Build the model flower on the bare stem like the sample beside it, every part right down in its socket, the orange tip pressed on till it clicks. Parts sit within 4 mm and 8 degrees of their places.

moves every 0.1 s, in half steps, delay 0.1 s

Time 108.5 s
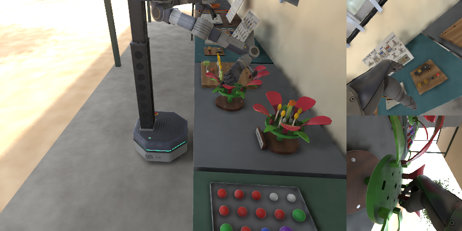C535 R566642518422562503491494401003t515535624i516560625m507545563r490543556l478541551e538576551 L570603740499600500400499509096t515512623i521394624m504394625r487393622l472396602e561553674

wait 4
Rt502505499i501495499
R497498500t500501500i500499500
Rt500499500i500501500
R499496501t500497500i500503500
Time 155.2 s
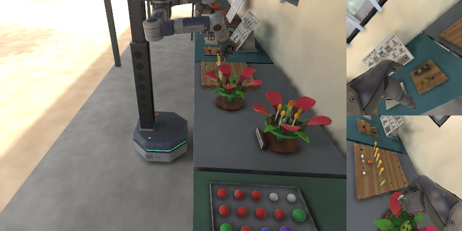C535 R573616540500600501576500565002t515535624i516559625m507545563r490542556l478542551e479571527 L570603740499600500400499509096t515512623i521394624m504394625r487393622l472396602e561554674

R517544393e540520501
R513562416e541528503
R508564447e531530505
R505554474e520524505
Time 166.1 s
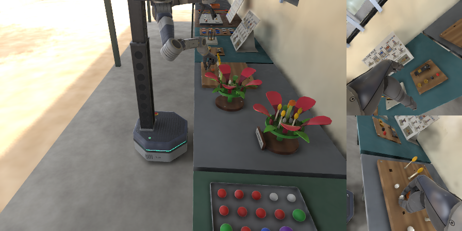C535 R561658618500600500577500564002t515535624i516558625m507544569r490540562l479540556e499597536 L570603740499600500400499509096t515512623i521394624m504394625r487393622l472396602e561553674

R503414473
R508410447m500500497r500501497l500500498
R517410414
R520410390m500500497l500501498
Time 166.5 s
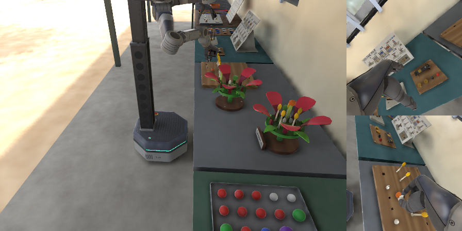C535 R563639610500600500577500564002t515535624i516558625m507544566r491540558l479540553e495580529 L570603740499600500400499509096t515512623i521394624m504394625r487393622l472396602e561553674

R524408377r499501498
R524412375
R522426376m500501499r499501499l500501499
R524446377e477492501
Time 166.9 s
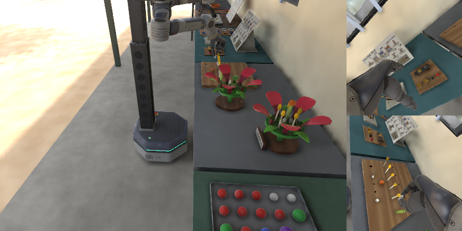C535 R569620583500600500577500564002t515535624i516558625m507544564r490541556l479541552e481570527 L570603740500600500400500509096t515512623i521394624m504394625r487393622l472396602e561553674

R525472376e492500500
R524490375r500501499e507510501
R524498375e516514501
R524502375e528506499
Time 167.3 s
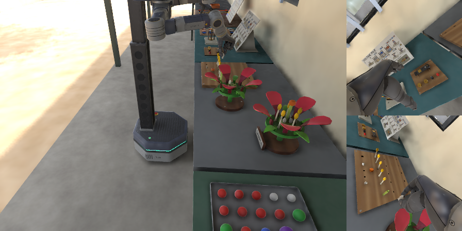C535 R574615558500600501577500564002t515535624i516558625m507545563r490542556l478542551e480570527 L570603740499600500400499509096t515512623i521394624m504394625r487393622l472396602e561553674

R522506376e537504499
R524514377e550504500
R523534385e554512504
R519554397e560518506
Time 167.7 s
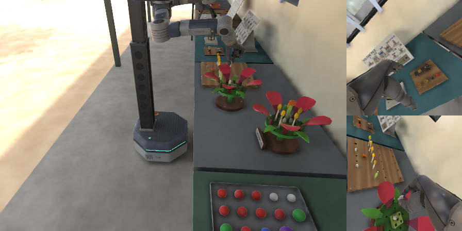C535 R579616531500600501576499564002t515535624i516558625m507545563r490542556l478542551e487572527 L570603740499600500400499509096t515512623i521394624m504394625r487393622l472396602e561553674

R512564429
R506562459
R499544483497500500500
R497522497
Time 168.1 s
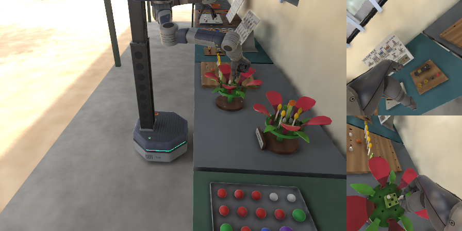C535 R583629514500600501576499564002t515535624i516558625m507545563r490542556l478542551e497577529 L570603739499600500400499509096t515512623i521394624m504394625r487393622l472396602e561553674

R499506501
hold
hold
hold
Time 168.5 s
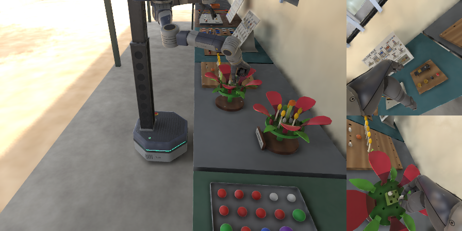C535 R583633513500600500576500564002t515535624i516558625m507545563r490542556l478542551e498579529 L570603740499600500400499509096t515512623i521394624m504394625r487393622l472396602e561553674

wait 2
R497496506
hold
Rt502511497r500501500
hold
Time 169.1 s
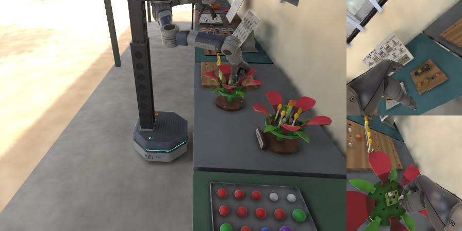C535 R583632514500600500576500564002t515535624i516558625m507545563r490542556l478542551e497579529 L570603740499600500400499509096t515512623i521394624m504394625r487393622l472396602e561553674

hold
hold
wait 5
R497500500
R497504500
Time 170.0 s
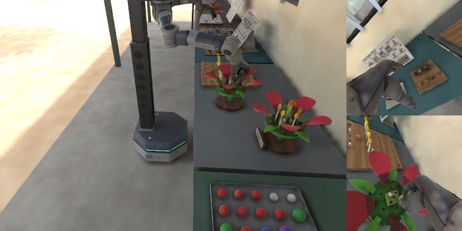C535 R583632514500600500576500564002t515535624i516558625m507545563r490543556l478542551e497579529 L570603740499600500400499509096t515512623i521394624m504394625r487393622l472396602e561553674

R500506503
R500506503
R499506501503502500500
R499506501504502498500
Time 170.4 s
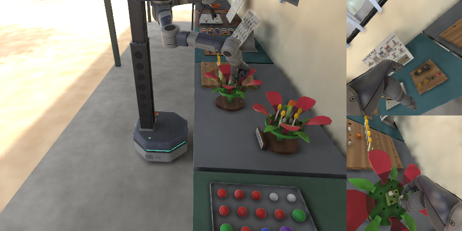C535 R583634513500600500576500564002t515535624i516558625m507545563r490543556l478542551e498579529 L570603740499600500400499509096t515512623i521394624m504394625r487393622l472396602e561553674

hold
R497498503501500499500
hold
hold
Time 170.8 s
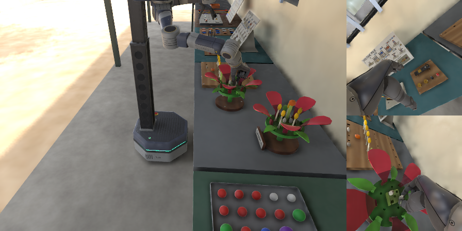C535 R583635513501600503577498564002t515534624i516558625m507545563r490543556l478542551e498580529 L570603740499600500400499509096t515512623i521394624m504394625r487393622l472396602e561553674

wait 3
R499504501499500501500
R499508501497500503500
R497508503496498502500
R497504503
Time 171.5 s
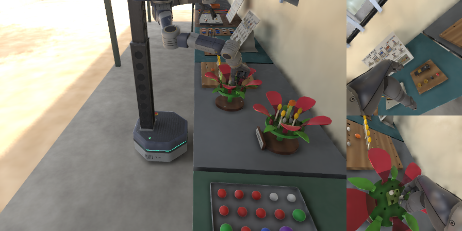C535 R583636513500600502577499564002t515534624i516558625m507545563r490543556l478542551e498581530 L570603740499600500400499509096t515512623i521394624m504394625r487393622l472396602e561553674

R497502503
hold
hold
hold
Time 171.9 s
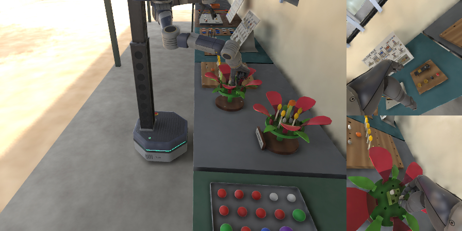C535 R583637513500600501577500564002t515534624i516558625m507545563r490543556l478542551e498581530 L570603740499600500400500509096t515512623i521394624m504394625r487393622l472396602e561553674

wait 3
R499500501t501506499i501495499
R499498501t501500500i500499500
Rt500499500i500501500
R497498503t500497500i500503500
R497490503t500497500i500504500
R497476503t500494500i499506500m500500502r500499502l500499501
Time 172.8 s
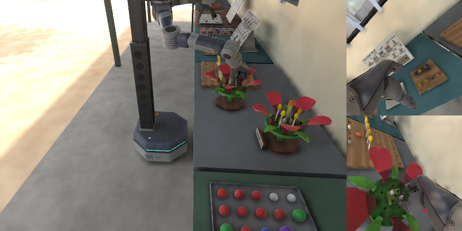C535 R583637513499600501577500564006t516532625i516560625m507545563r490543556l478542551e498581530 L570603740499600500400499509096t515512623i521394624m504394625r487393622l472396602e561553674

R497450506i499505500m500501504r500496503l501497503e498470493
R495428514m499500506r500499505l501498505
R491416539m499499504r500499504
R487420567i500501500m500499503r500501505l500500502
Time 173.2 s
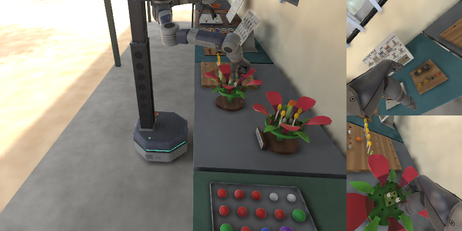C535 R583625515499600501577500564014t515527625i515567625m506545568r490541560l479539555e495574528 L570603740499600500400499509096t515512623i521394624m504394625r487393622l472396602e561553674

R482442593m500498504l500500502e454476493
R479466611m500499504r500500502e455486496
R476486623m500499503r500500502l500500502e460496499
R476496625m500500502e470498500
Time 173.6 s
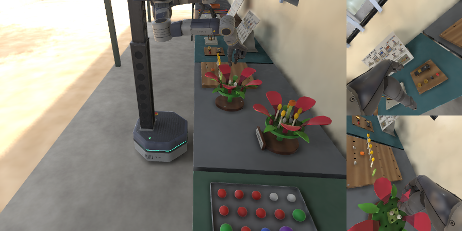C535 R579615533499600500577500564014t515526625i516567625m506543572r490541564l478539557e487571527 L570603740499600500400499509096t515512623i521394624m504394625r487393622l472396602e561553674

R478498624m500501502l501500502e479492499
R478498624r500499501
R476502625
R476512625500500500500e510488498
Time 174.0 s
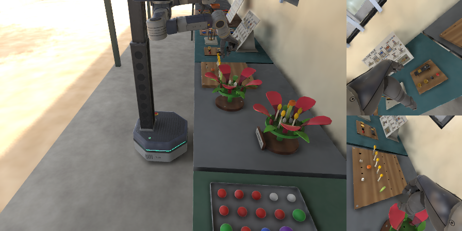C535 R575614559499600500577500564015t515526625i516568625m506544574r490541565l479539559e481569527 L570603740499600500400499509096t515512623i521394624m504394625r487393622l472396602e561554674

R478532624e525490499
R476554623e540506501
R476574623e552518502
R476584623e571530509
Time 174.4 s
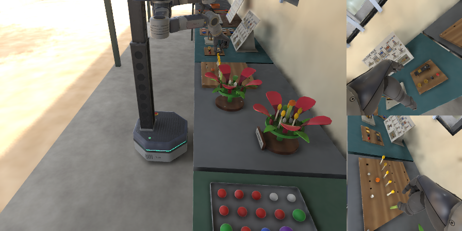C535 R570621586499600500577501564015t515526625i516567625m506544574r490540566l479539559e486568527 L570603740500600500400500509096t515512623i521394624m504394625r487393622l472396602e561553674

R476588623e581558518
R478588621e583586531
R479588614e571606544
R481586600
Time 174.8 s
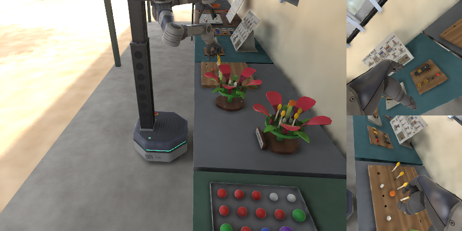C535 R565641613499600500576501565015t515526625i516568625m506544574r490540566l479539559e503580530 L570603740499600500400499509096t515512623i521394624m504394625r487393622l472396602e561553674

R487578570
R491566539
R495544514
R499522501
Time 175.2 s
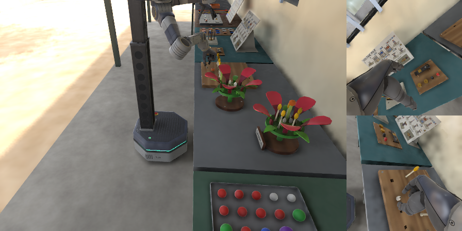C535 R562658629499600500577501564015t516526625i516567625m506544574r490540566l479539559e509600540 L570603740499600500400499509096t515512623i521394624m504394625r487393622l472396602e561553674

hold
hold
R499498501
hold
hold
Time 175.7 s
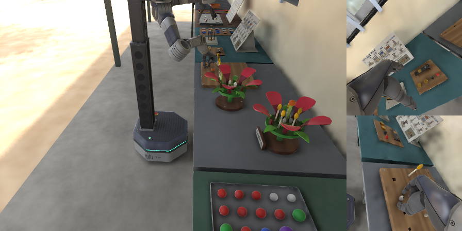C535 R562661629499600500577500564015t516526625i516567625m506544574r490540566l479539559e509601541 L570603740499600500400499509096t515512623i521394624m504394625r487393622l472396602e561553674

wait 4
R497500500
R499502499
hold
R499500499
hold
hold
